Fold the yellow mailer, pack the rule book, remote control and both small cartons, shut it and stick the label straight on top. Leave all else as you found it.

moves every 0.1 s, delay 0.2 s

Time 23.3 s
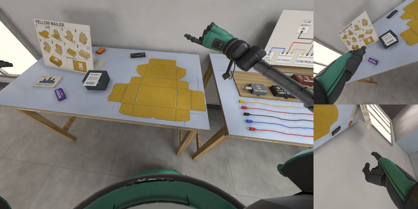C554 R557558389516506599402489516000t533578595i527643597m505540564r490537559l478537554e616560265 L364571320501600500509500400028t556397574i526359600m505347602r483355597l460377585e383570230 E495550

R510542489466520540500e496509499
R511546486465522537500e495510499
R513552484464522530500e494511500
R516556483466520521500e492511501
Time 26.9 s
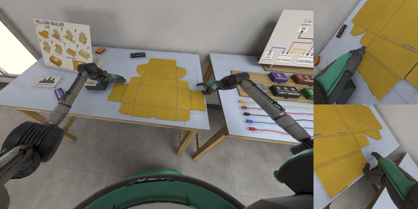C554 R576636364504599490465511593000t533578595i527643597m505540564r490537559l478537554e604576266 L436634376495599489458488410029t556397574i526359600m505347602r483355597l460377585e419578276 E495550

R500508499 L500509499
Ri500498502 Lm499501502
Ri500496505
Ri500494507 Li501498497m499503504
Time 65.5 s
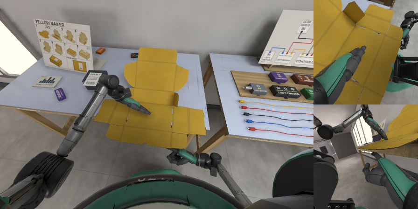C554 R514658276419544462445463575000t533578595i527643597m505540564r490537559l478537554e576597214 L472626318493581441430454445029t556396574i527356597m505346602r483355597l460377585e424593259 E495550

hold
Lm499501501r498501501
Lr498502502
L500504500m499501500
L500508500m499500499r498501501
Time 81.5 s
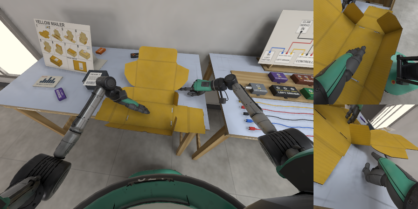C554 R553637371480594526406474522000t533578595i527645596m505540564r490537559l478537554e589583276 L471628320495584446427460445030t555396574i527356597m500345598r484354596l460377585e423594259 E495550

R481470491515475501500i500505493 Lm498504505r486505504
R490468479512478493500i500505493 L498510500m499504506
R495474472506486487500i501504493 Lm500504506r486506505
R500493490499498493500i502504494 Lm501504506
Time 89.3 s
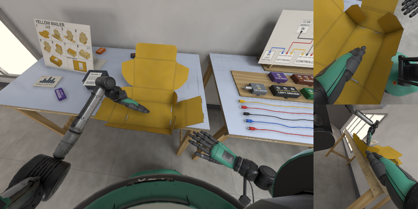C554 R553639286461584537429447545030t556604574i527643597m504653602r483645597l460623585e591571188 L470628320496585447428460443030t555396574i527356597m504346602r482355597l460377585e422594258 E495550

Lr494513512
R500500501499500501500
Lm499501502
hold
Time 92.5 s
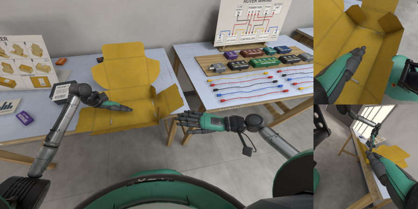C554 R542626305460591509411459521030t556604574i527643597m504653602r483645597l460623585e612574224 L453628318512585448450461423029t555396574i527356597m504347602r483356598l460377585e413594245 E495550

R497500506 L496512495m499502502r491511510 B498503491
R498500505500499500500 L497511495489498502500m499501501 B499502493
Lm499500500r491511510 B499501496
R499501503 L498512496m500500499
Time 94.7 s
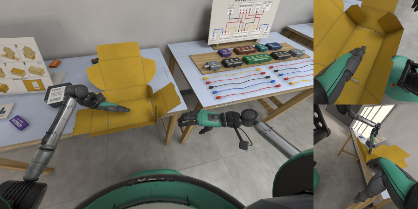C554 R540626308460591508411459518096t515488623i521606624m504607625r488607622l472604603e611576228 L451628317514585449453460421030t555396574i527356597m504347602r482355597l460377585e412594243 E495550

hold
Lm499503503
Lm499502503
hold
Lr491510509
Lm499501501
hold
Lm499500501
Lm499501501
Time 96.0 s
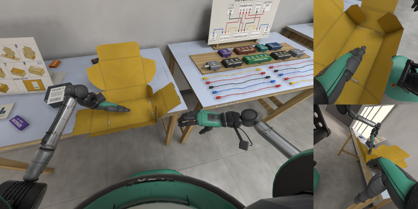C554 R540626308460591508411459518096t515488623i521606624m504607625r488607622l472604602e611576228 L451628317514585449453460421029t555396574i527356597m505347602r482355597l460377585e412594243 E495550

R461456517496505484500
R459458517496507484500e495503552
R455470516496511487500e477521549 Lm499500501
R449482515496514490500e461532546
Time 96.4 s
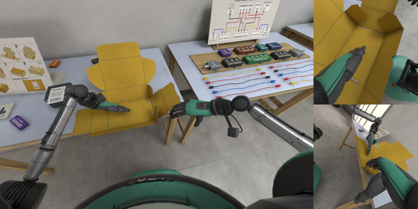C554 R528612313478597505406478525096t515488623i521606624m504607625r488607622l472604602e615572241 L451628317514585449453460421029t555396574i527356597m505347602r482355597l460377585e412595243 E495550

R444493514496517492500e449535543 Lm499500500
R442500512497519493500 Lr492510510
R445510506498522495500 Lm499499498
R453520500500525498500 Lm499499499
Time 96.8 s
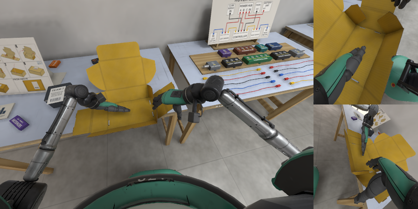C554 R507606318494600502411494545096t515488623i521606624m504607625r488607622l472604602e601583260 L450628317514585449453460421030t555396574i527356597m505347602r482355597l460377585e412594243 E495550

R466535492503527502500 Lm499501500r492512511
R478548488505526505500 L499511497r492513511
R489556490504516504500 Lm498500500r491513511
R496554498 Lm498501502r491511509
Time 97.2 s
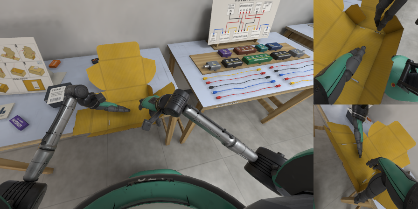C554 R491615316496600504433494574096t515488623i521606624m504607625r488607622l472604602e582594263 L451628317514585449453460421030t555396574i527356597m505347602r483355598l460377585e412594243 E495550

R498535509 Lm498501501r491510508
R497514516 Lm499501501
R496498518 Lr491510509
R497492518 Lr491511510
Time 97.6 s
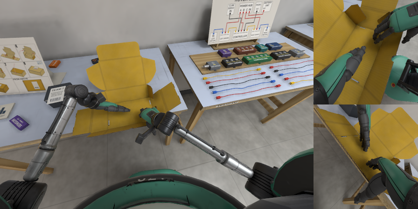C554 R488632317494600507440491579096t515488623i521606624m504607625r488607622l472604602e579598253 L450628317514585449453460421030t555396574i527356597m504347602r483355597l460377585e412594243 E495550

R497491518
R496494518 Lr491511510
R497500514
R498508509
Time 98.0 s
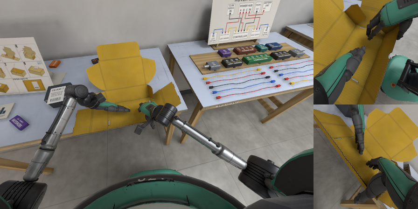C554 R486629324494600507440491579096t515487623i521606624m504607625r488607622l472604602e576598258 L450628317514585449453460421030t555396574i527356597m504346601r482355597l460377585e412594243 E495550

R499515504t501501500
R500519501t501502501
R500513500 Lm499502502
Rt500502500
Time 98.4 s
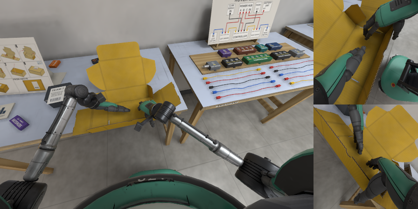C554 R486632327495600507440491579096t515487622i521606624m504607625r488607622l472604602e575598260 L450628317514585449453460421030t555396574i527356597m504346601r482355597l460377585e412594243 E495550

hold
hold
Lr491511510
Rt499501500
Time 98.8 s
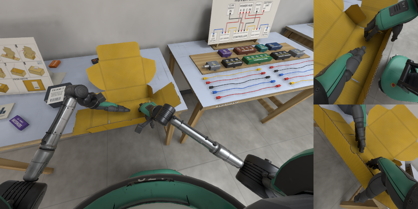C554 R486634326494600507440491579096t516489623i521606624m504607625r488607622l472604602e575598259 L450628317514585449453460421030t555396574i527356597m504347602r483355597l460377585e412594243 E495550

Rt499502500
R500503501t500503500
R500508501t500502501 Lr491511510
R500512501
R499513501499500500500
R500513500498500499500 Lr491511511
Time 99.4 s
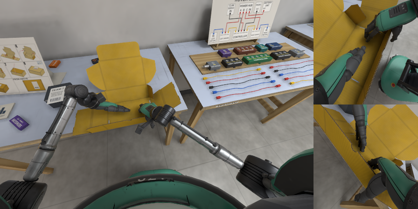C554 R486636326494600508440490579096t515492623i521606624m504606625r488607622l472604602e575598258 L450628317514585449453460421030t555396574i527356597m504347602r482355597l460377585e412594243 E495550

hold
Lm499502503r491511510
R500511501m501499502 L498512498r491512511
Lr492514512
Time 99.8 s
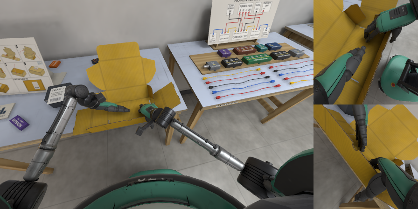C554 R486637326493599510440488579096t515492624i521606624m503607624r488607622l472604602e575598258 L450628317514584448453460421030t555396574i527356597m504346601r482355597l460377585e412595244 E495550

R500512501m501499502 Lm499502502r492513511
R500513501m501499503 Lm499501501
Rm501499503 Lm499501501r491511510
Rt501500499 Lm499502502
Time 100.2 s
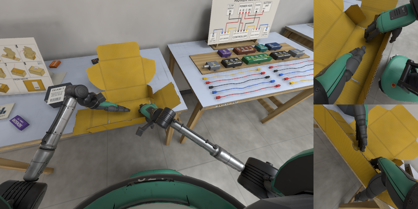C554 R486637326492599511440487579096t515492624i521606624m504607624r488607622l472604602e575598257 L450628317514585449453460421030t555396574i527356597m504347602r482355598l460377585e412595244 E495550

Lr492512510
Lr492511510
Rt500500501 Lr492512510
Rm502499503 Lr492512511
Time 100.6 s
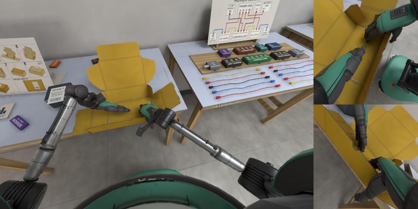C554 R486637327492599511441486579096t516493623i521606624m503607625r488607622l472604602e575598257 L450628317514585449453460421030t555396574i527356597m504346601r482355597l460377585e412595244 E495550

hold
Rt500500499 Lm500503503
hold
hold
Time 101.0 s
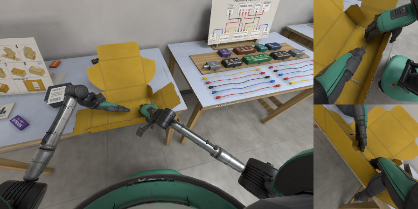C554 R486637327492599512441486579096t516493624i521606624m504607626r488607622l472604602e575598257 L450628317514585449453460421030t555396574i527356597m504346601r482355597l460377585e412595244 E495550

R500513502t499501500m502499501 Lr492513511
Rt499501501
Lm499503504
R499513501 Lr493513512
hold
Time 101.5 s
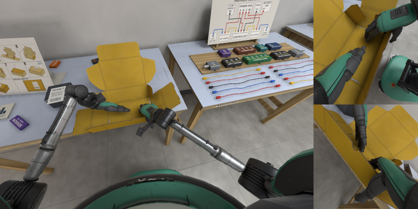C554 R486637327492599512441486579096t516493623i521606624m504606626r488607622l472604602e575598257 L450628317514585449453460421029t555396574i527356597m504347602r482355597l460377585e412595244 E495550

Rt500499499
Lm499502503
L496498498m499502502
L492475499m499501501e489490515
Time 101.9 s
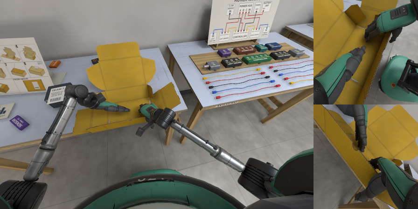C554 R486637327492599512441486579096t515493623i521606624m504606625r488607622l472604602e575598257 L450628317514585449453460421029t555396574i527356597m504347602r482355597l460377585e412595244 E495550

L482458497494497499500m500500499e470480509
Rm501500501 L472451493500495494500r503496496e463478493
R501512499 L461455483505492488500r506491492
L451461474509489483500r506490491
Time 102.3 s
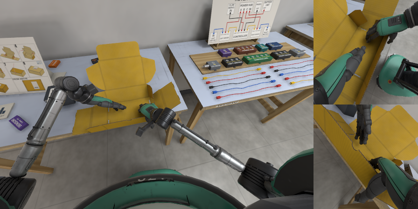C554 R486636326492599511441486579096t515492623i521606624m505606625r488607622l472604602e575598256 L446616314516582446454457422028t555396574i527356597m504350607r475367608l460377585e406591245 E495550

L453478462512489481500e498502428
L464500450513491482500r501497497e521509419
L472516440512493483500e539510418
Rt501500500m500499502 L473522436513494483500e549505426
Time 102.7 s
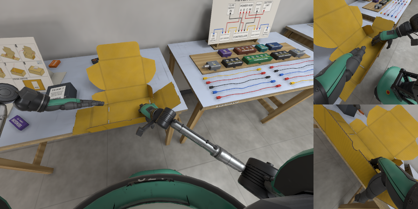C554 R486637326492599511441487579096t515492623i521606624m504607625r488607622l472604602e576598256 L429603302543583463459481411028t555396574i527356597m504350607r482356599l460377585e398587225 E495550

L478530443512495484500e550502443
L489545460510497487500
L499553481508499490500
R500512501m501497502 L503550500506500493500
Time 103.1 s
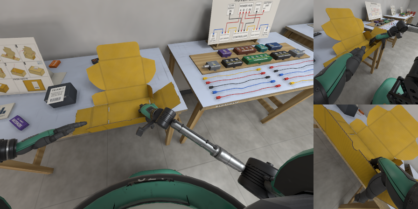C554 R486637326492599511440487579096t516492623i521606624m504608625r488607622l472604602e576598257 L421613279564575483466508406028t555396574i527356597m504350607r482356598l460377585e417590195 E495550

Rm501497503 L499535518503503496500
L491516534501509499500
Rt499500500 L488501545499516501500
L493494550496522502500r500499499
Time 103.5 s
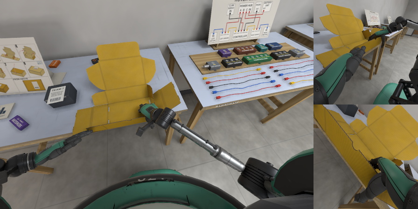C554 R486637326492599511440486579096t516492623i521606624m504607625r488607622l472604602e575598257 L421630281571570487465519408028t555396574i527356597m504350607r482356598l460377585e423593196 E495550

Rt499497500m501496502 L505491547493526503500
Rt499496500m501496502 L521488537490526504500e468487560
Rt500497500m501496502 L532490520490523503500m500496494e475485539
Rm501495502 L536496497491516501500i500499499m501495494e487491514
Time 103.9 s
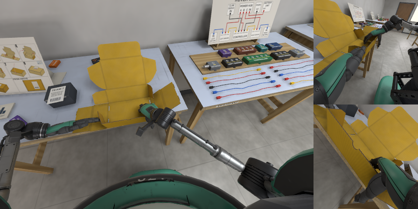C554 R486637326492599511440486579096t515490623i521606624m504608626r488607622l472604602e576598256 L421628298560570460436512424027t555396574i527356597m504351607r482355597l460377585e408594221 E495550

Rt500499500 L526499489493508499500m500496495e491493499
L503497500496498499500i501499499e490492498
L481497512499491498500i502501501
Rt500501500m501493502 L469498513499488497500i502502501
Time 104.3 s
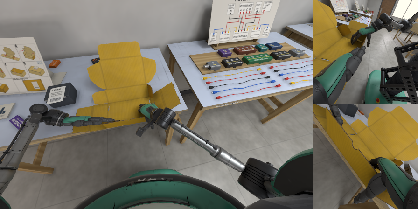C554 R486637326492599511440486579096t515487623i521606624m504608625r488607622l472604602e575598256 L432625297549565442422503437030t555396574i525354594m504349605r482355597l460377585e400589231 E495550

L464499508496486496500i501501500
L462497506492482494500i500501501
Rt500501500m501493502 L469497505491483494500
L484499503494490497500
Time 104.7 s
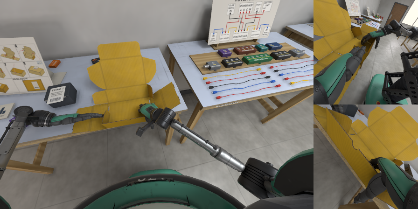C554 R486637326492599511440486579096t515488623i521606624m504608625r488607622l472604602e576598256 L419624301562559449435503424029t555396574i527356596m504349605r482355597l460377585e397586231 E495550

Rt500501500 L496500501498497499500
Rt500502500m501492502 L500501501
hold
Rt500502500
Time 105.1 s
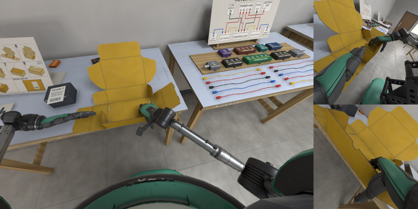C554 R486637326492599511440486579096t515489623i521606624m504608625r488607622l472604602e575598256 L414622302571553454446500416028t555396574i527357597m504349605r482355597l460377585e396586230 E495550

Rt500502500
Rt500502501m501491503
L499501502
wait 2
Rt500500499m500490503
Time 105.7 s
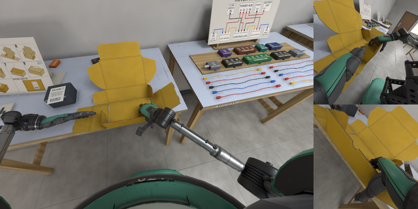C554 R486637326492599511440486579096t515492624i521606624m504608625r488607622l472604602e575598256 L414623303571553454446500416028t555396574i527357597m504349605r482355597l460377585e396586230 E495550

hold
Rt500499500
Rt500499500
Rm501490503
hold
Rm501489503
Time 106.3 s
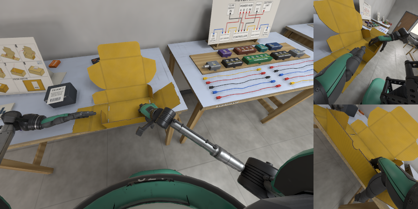C554 R485637326492599511440486579096t515492623i521606624m504607625r488607622l472604602e575598256 L414623303571553454446500416028t555396574i527357597m504349605r482355597l460377585e396586230 E495550

hold
hold
hold
hold
hold
Rm501489503
hold
Rm501488503
hold
hold
hold
Rt501500500
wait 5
Rt499500500
Rm501488503
hold
hold
Rm500487503
hold
hold
Rm501487503
hold
hold
L490499506506496511500
L480498511512491523500
L475497514515489528500
Rm501488502 L476499514514489528500
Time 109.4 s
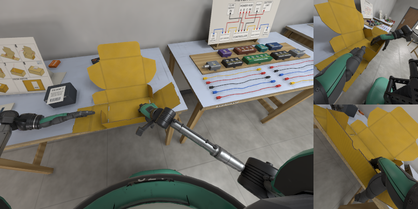C554 R485636327492599511440486579096t516492623i521606624m504606626r488607622l472604602e576598256 L411623304567563460449500414028t555396574i527357597m504349605r482355597l460377585e396585228 E495550

L477500516513490528500
L478501519512491529500
L482505527507494530500
L485510534503496531500
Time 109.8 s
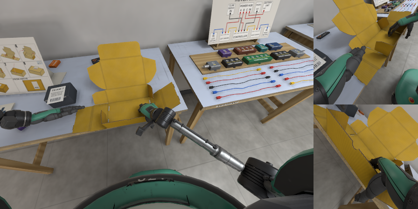C554 R485637327492599511440486579096t516492623i521606624m504606625r488607622l472604602e576598257 L400624311540590484463499407028t555396574i527357597m504349605r482355597l460377585e393582218 E495550

L489517532501497526500
R502513498 L492523523500497519500
L496526512500498510500
L499525505500500504500
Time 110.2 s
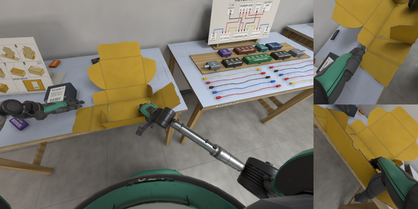C554 R485637327492599511440486579096t516492623i521606624m504606625r488607622l472604602e575598256 L393629323503599489471491405028t555396574i527357597m504349605r482355597l460377585e390579221 E495550

L500521501
L499515501
L500509501
L500505500m500499498
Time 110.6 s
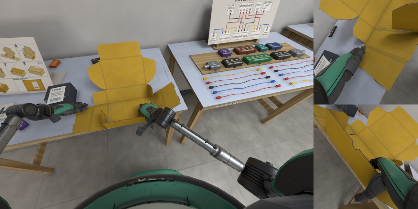C554 R485637327492599511440486579096t516492623i521606624m504606625r488607622l472604602e576598256 L392638325497599489473489405029t555396574i527357597m504348604r482355597l460377585e392581224 E495550

hold
Lm500499498
hold
Rm500487503 Lm500499497
R502510498 Lm500499497
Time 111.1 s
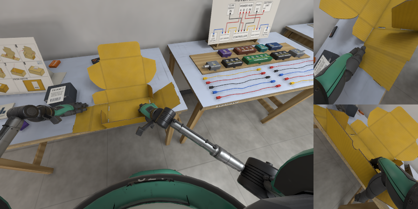C554 R485637327492599511440486579096t516492623i521606624m504607625r488607622l472604602e575598257 L392639325497600491473491404029t555396574i527357597m504347603r482355597l460377585e392582224 E495550

R502508498 Lm500499496
R502507499
R502506499m501486503 Lm500501498
R502506498 Lm500502500
R502505498 Lm500501500
